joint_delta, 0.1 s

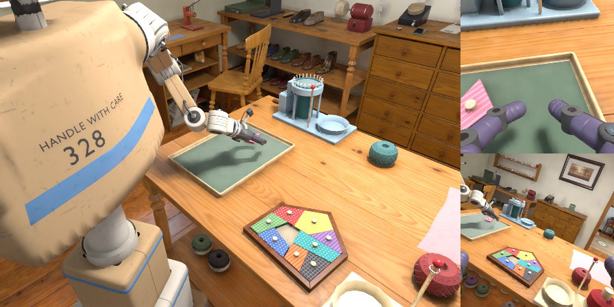R joints 23 57 -13 86 -72 51 98, 370 -260 336, 14 99 -7, 95 -11 28, 126, tips 0 -74 146, 0 74 147. L joints -34 50 -23 104 51 -50 153, 241 595 64, 47 64 -60, 81 -59 0, 20, tips 0 19 146, 0 -18 147. Torso joints 618. Base. Camera 449 -389 724, -26 77 -59, 95 29 -3

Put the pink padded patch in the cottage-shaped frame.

L481444605455466470519501t500501500i500500500 B500500500
